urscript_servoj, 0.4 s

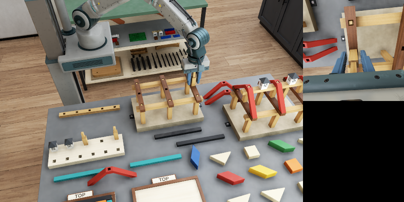R joints 37 51 -19 67 16 64 34, 499 -471 1025, 0 0 -100, -100 1 0, 32. Torso joints 611. Base. Camera 169 -1289 1816, 11 68 -73, 98 -20 -4
servoj([0.6479, 0.8962, -0.3272, 1.1736, 0.2854, 1.1145, 0.5987])
rq_move(180)
set_torso([0.611])
set_base([0.000, 0.000, 0.0000])

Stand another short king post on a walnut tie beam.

servoj([0.6472, 0.8746, -0.3328, 1.1520, 0.2792, 1.1569, 0.6044])
set_base([0.000, 0.000, 0.0004])
